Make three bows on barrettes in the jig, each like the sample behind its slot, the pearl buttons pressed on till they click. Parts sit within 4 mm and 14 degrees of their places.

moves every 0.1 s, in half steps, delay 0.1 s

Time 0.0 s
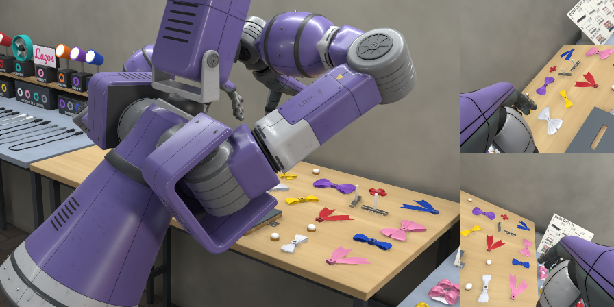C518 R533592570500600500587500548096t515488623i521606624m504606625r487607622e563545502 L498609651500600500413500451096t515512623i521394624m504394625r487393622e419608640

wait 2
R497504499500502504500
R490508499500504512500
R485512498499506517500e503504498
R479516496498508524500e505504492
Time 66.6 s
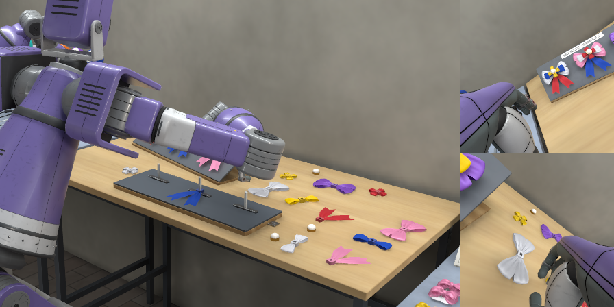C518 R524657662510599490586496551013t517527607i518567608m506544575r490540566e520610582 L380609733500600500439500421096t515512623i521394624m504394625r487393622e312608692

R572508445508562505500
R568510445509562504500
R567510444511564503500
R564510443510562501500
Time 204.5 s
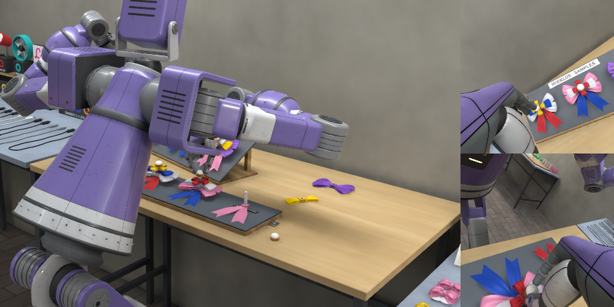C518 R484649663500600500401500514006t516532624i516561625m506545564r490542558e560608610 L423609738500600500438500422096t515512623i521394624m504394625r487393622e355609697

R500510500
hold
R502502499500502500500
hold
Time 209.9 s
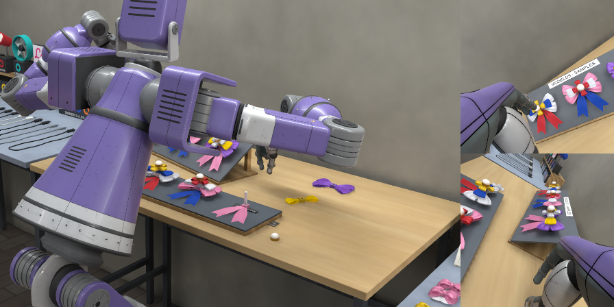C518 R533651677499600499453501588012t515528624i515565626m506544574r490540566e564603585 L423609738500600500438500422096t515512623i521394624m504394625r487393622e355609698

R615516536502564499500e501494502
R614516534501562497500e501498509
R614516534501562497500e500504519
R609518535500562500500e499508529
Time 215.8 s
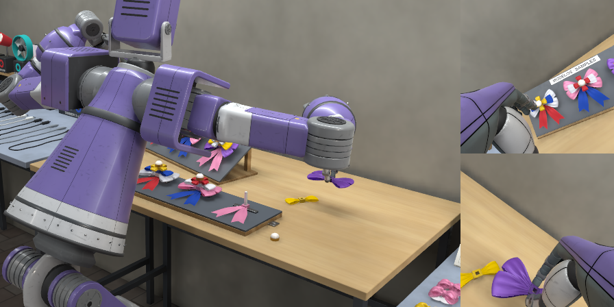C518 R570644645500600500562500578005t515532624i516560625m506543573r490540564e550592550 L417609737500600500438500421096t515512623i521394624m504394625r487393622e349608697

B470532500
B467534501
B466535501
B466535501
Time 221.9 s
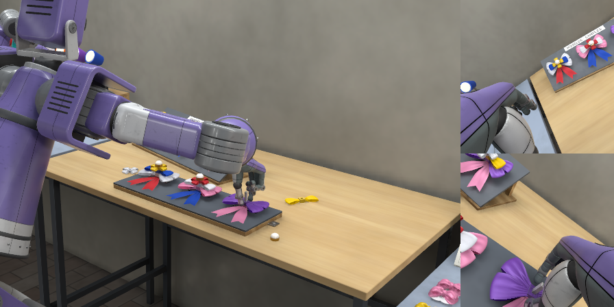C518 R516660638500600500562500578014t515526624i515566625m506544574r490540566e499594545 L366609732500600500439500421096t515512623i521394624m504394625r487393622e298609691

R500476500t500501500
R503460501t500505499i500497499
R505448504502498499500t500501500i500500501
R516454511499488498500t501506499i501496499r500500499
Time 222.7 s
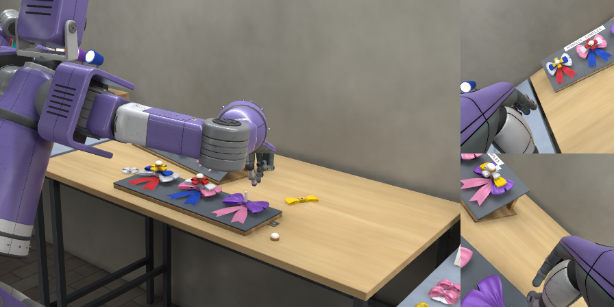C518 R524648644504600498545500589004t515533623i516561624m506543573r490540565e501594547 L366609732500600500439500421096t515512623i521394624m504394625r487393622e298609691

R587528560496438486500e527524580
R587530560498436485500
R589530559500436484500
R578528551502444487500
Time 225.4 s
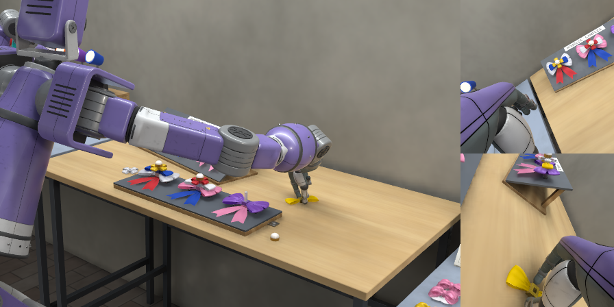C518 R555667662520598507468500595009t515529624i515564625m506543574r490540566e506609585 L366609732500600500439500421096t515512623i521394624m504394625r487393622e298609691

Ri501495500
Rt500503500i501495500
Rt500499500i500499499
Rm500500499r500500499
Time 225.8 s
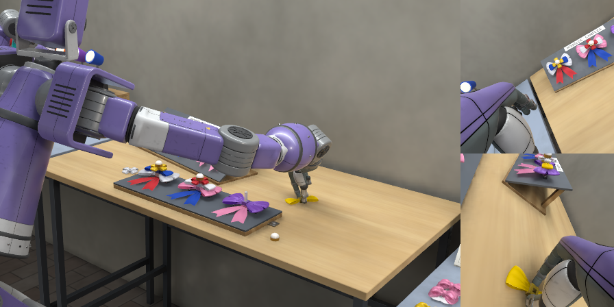C518 R555667662520598507468500595005t515531624i516560626m506543574r490540566e506609585 L366609732500600500439500421096t515512623i521394624m504394625r487393622e298609691

Ri500500499
Rt500502500i500499500
Rt500502500m500500499r500500499
hold
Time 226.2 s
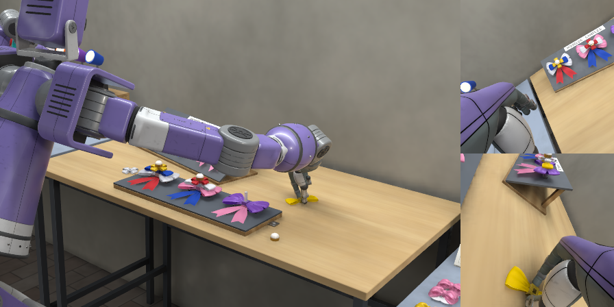C518 R555667662520598507468500595006t515531624i516560625m506544573r490540565e506609585 L366609732500600500439500421096t515512623i521394624m504394625r487393622e298609691

hold
R500490500
R496476498500502500500
R482468490500514500500i500498500
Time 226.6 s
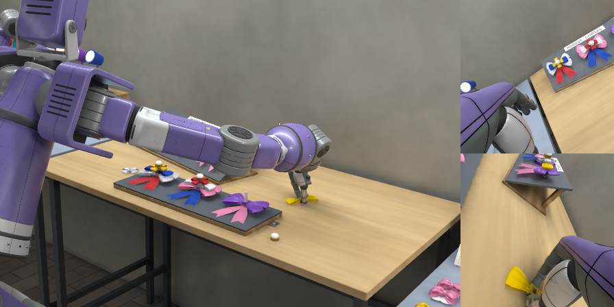C518 R555667662520598507468500595006t515531624i516560625m506544573r490540564e507609585 L366609732500600500439500421096t515512623i521394624m504394625r487393622e298609691

R463468478500530500500e504470421
R443464467500544500500
R426456458500554500500
R419454458501558502500
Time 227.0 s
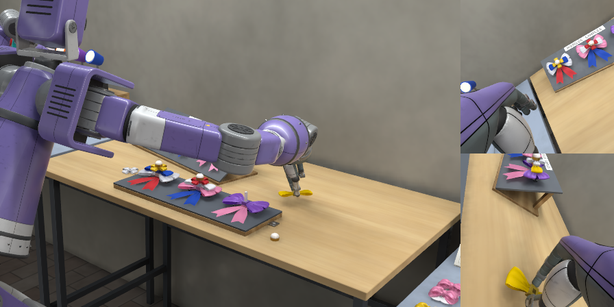C518 R549659658522598502487501599006t515531624i516559626m506544573r490540564e507603570 L366609732500600500439500421096t515512623i521394624m504394625r487393622e298608691

R417454459502560503500
R416452457502562503500
R418450456499562503500
R427454460498556501500
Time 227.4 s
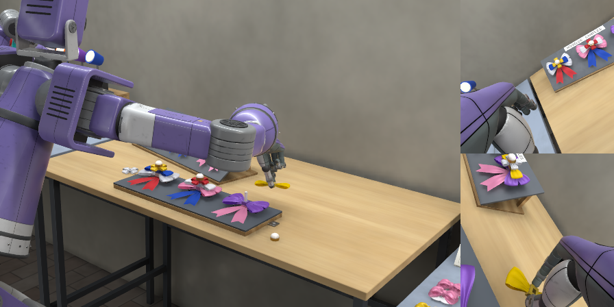C518 R529648647520598493536500593006t515531624i516559626m506544573r490540564e503595552 L366609732500600500439500421096t515512623i521394624m504394625r487393622e298608691

R442466470500546500500
R463486480501530502500
R482508490499516503500
R493518497
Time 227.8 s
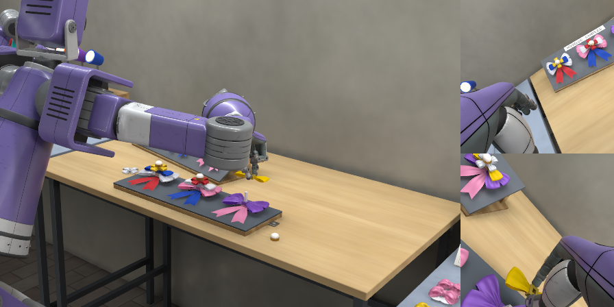C518 R519642641517598488560499580006t515531624i516559626m506544573r490540564e502594551 L366609732500600500439500421096t515512623i521394624m504394625r487393622e298608691

hold
hold
hold
R497508495
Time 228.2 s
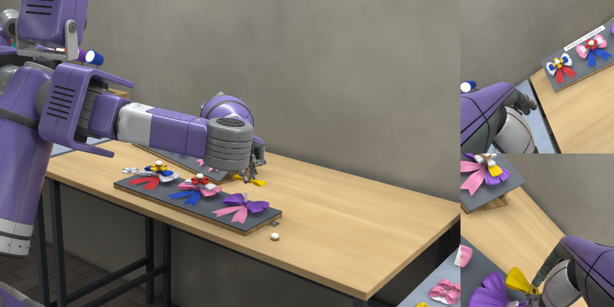C518 R518645640516598487562500579006t515531624i516559626m506544573r490540564e503595552 L366609732500600500439500421096t515512623i521394624m504394625r487393622e298608691

R494516490
R494518490
R493516492
R495516496500502500500
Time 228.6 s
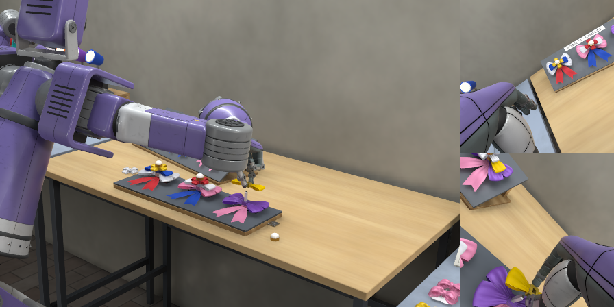C518 R516648638516598487562500579006t515531624i516559626m506544573r490540564e502595550 L366609732500600500439500421096t515512623i521394624m504394625r487393622e298609691

R499514498
R500512500
R500510500
R500510500
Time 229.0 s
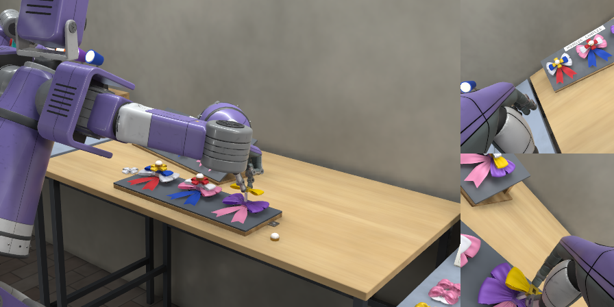C518 R516650638516598487563500578006t515531624i516559626m506544573r490540564e502595550 L366609732500600500439500421096t515512623i521394624m504394625r487393622e298609691

R500508500
R500506500
hold
hold
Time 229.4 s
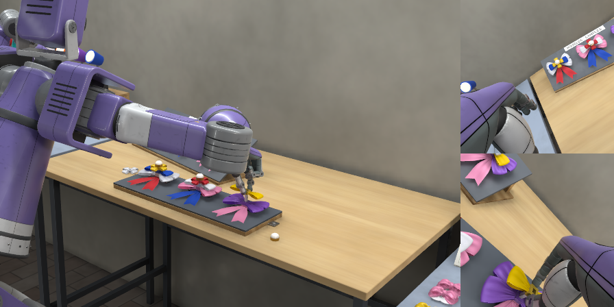C518 R516652638516598487563500578005t515531624i516559626m506544573r490540564e502596550 L366609732500600500439500421096t515512623i521394624m504394625r487393622e298609691

hold
R500510500
R500520500
R500524500
R500522500
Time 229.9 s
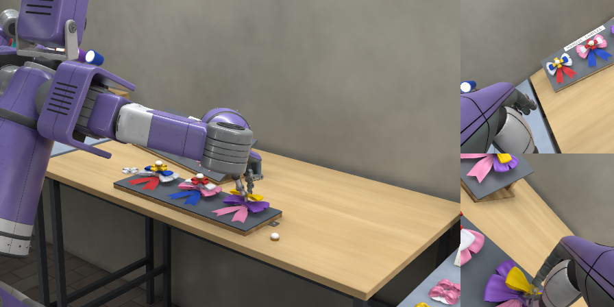C518 R516655638516598487563500578005t515531624i516559626m506544573r490540564e502597550 L366609732500600500439500421096t515512623i521394624m504394625r487393622e298608691

Rt500501500i500499500
R500504500t500499500i500501500
Rt500498500i500502500
Rt500497500i500503500
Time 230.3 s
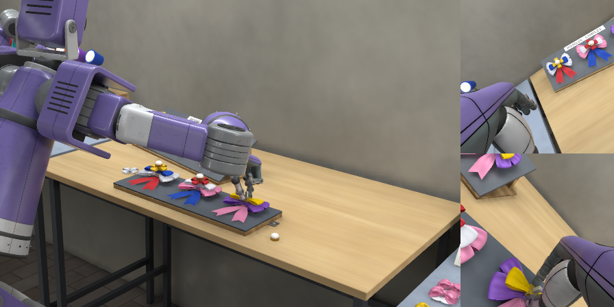C518 R516657638516598487563500578006t515530625i516559626m506544573r490540564e502597551 L366609732500600500439500421096t515512623i521394624m504394625r487393622e298608691

Rt500497500
Rt500495500i499507500m500500501r500500501
Rt500498500
Rm500500501
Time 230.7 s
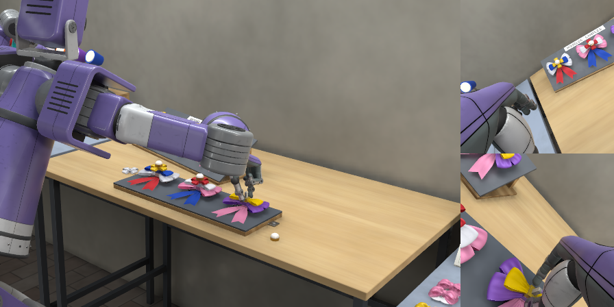C518 R516657638516598487563500578014t515526625i515565626m506544573r490540565e502597551 L366609732500600500439500421096t515512623i521394624m504394625r487393622e298608691

Rr500500501
hold
hold
R500488500
R500474500500498500500t500498500i500502500
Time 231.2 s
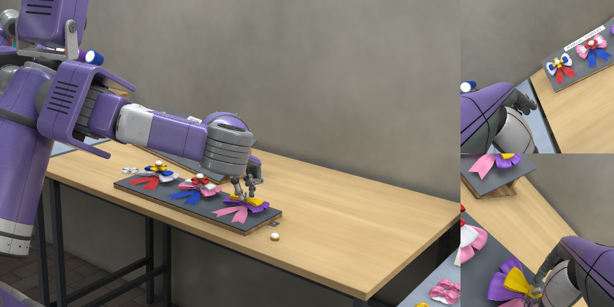C518 R516656638516598487563500578015t515526625i515567626m506544574r490540566e502597551 L366609732500600500439500421096t515512623i521394624m504394625r487393622e298609691

R496460505500494500500t500494500i500506500
R484454512500490500500
R464458529501476502500
R443466548502460503500e511496522
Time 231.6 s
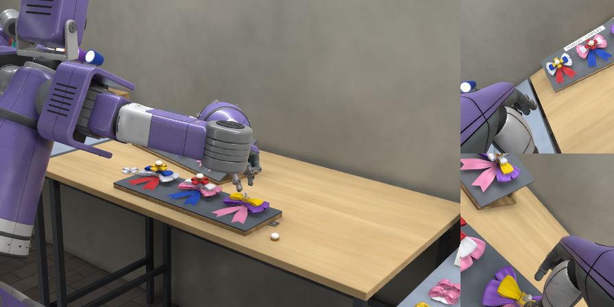C518 R514648640517598488558500582022t515521625i515572626m506544574r490540566e502596550 L366609732500600500439500421096t515512623i521394624m504394625r487393622e298608691

R426478563503446505500e514500538
R413486573501436506500
R411492577501434506500
R413496576501434506500
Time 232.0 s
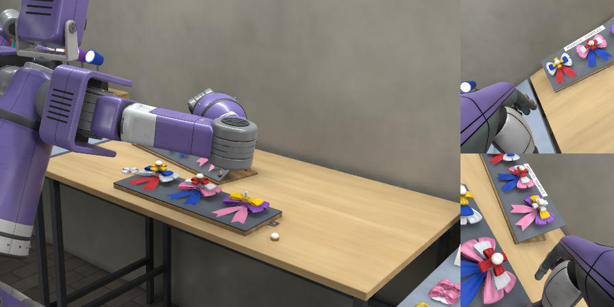C518 R497644654516599496519500598023t515520625i515573626m506544574r490540566e505596558 L366609732500600500439500421096t515512623i521394624m504394625r487393622e298608691

R413498576500434507500
R411498577500434507500
R411498577500436507500e506510599
R413500576499436505500
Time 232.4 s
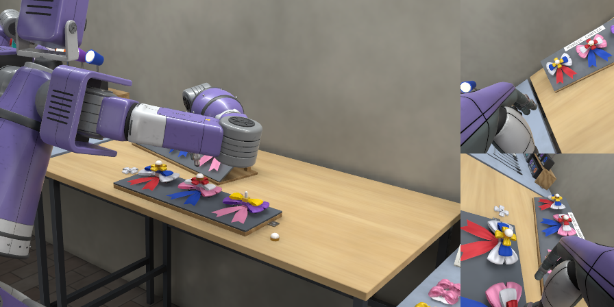C518 R476643673511599503466501594023t515520625i515573626m506544574r490540566e508601581 L366609732500600500439500421096t515512623i521394624m504394625r487393622e298608691

R410502580499432505500
R410504580497432507500
R410506580496434505500
R409508578498434504500
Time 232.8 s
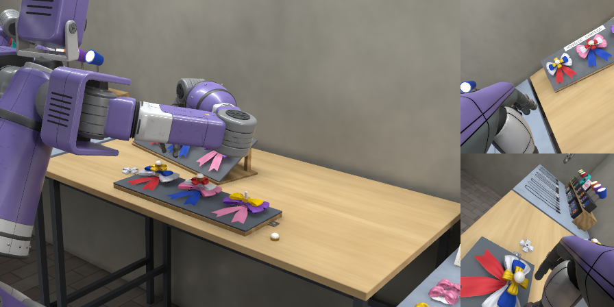C518 R459644688505600504429501570023t515520625i515573626m506544574r490540566e506603600 L366609732500600500439500421096t515512623i521394624m504394625r487393622e298608691

R413512576498434504500
R409518578497434502500e418506631
R412526579496436500500e400500628
R419534574496440500500e384500618
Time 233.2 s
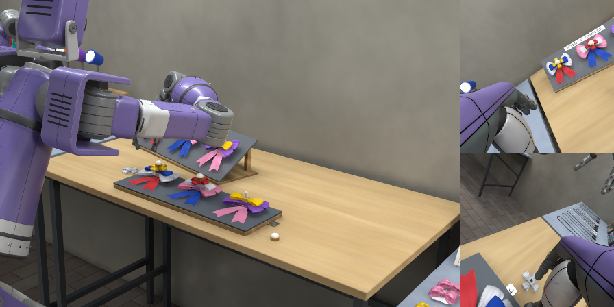C518 R440647705501600503404500530023t515520625i515573626m506544574r490540566e492606628 L366609732500600500439500421096t515512623i521394624m504394625r487393622e298608691

R433544559496450500500e385504592
R450548542498464501500e405498564
R471544525500480500500e438496537
R491532512502492499500e473500514
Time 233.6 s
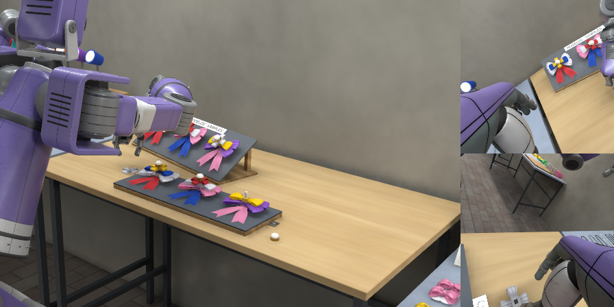C518 R426657716499600499400499496023t515520625i515573626m506544574r490540566e466606650 L366609732500600500439500421096t515512623i521394624m504394625r487393622e298608691

R500516504
hold
hold
hold
hold
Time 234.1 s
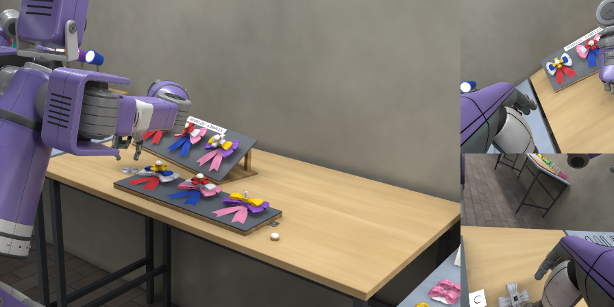C518 R426659716500600500400500495023t515520625i515573626m506544574r490540566e465606651 L366609732500600500439500421096t515512623i521394624m504394625r487393622e298609691

R506508494500502500500
R510514489
R511520487500502500500
R509524488500502500500
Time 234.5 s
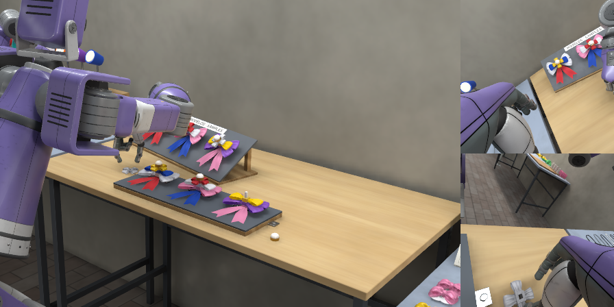C518 R427662715500600500400500496023t515520625i515573626m506544574r490540566e468608649 L366609732500600500439500421096t515512623i521394624m504394625r487393622e298609691

R507526491
R504524495
R501520497
R500512500
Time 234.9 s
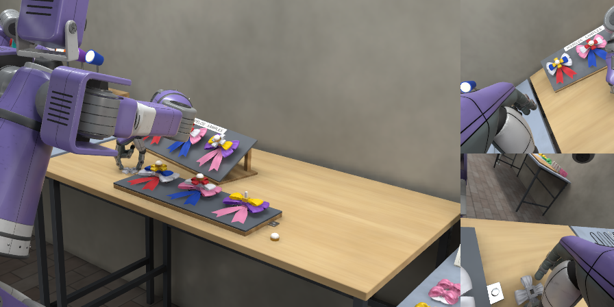C518 R428667713500600500400500496023t515520625i515573626m506544574r490540566e469611647 L366609732500600500439500421096t515512623i521394624m504394625r487393622e298609691

R501506502
hold
R500502500
Rt501504500i500497500
Rt501507500i500494500
hold
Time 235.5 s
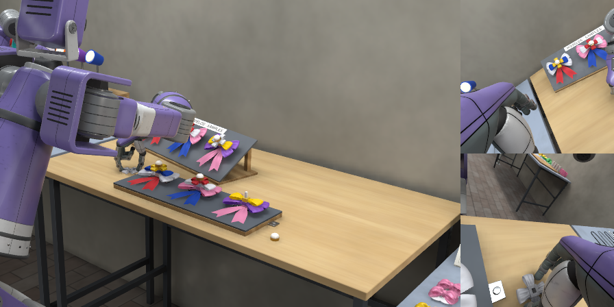C518 R428667713500600500400500496023t515520625i515573626m506544574r490540566e468611648 L366609732500600500439500421096t515512623i521394624m504394625r487393622e298609691

Rt500505500i500494500
Rt500505500i500493500
Ri500493500
Rt500501500i500495499
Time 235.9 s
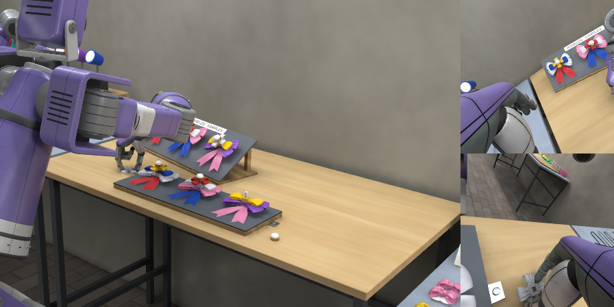C518 R428667713499600500400499496013t515528625i515568626m506544574r490540566e468611648 L366609732500600500439500421096t515512623i521394624m504394625r487393622e298609691

Rm500500499r500500499
Rt500501499
Ri500498499r500500498
Rm500500499
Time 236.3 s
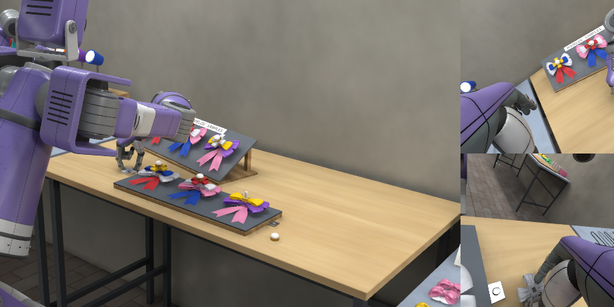C518 R428667713500600500400500496013t515527625i515567626m506544573r490540565e468611648 L366609732500600500439500421096t515512623i521394624m504394625r487393622e298609691

hold
hold
R502488499
R503472498499502498500
R511446491500506500500
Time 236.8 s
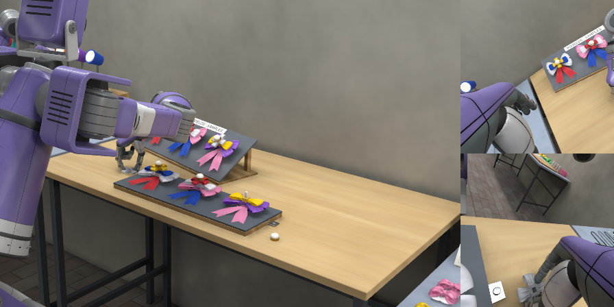C518 R428666713500600500400500496013t515527624i515567625m506544572r490540564e469610647 L366609732500600500439500421096t515512623i521394624m504394625r487393622e298609691

R520428483500510500500e548466478
R540424469500518500500e570464458
R557430454500528500500e584470438
R576438440500536500500e594476416
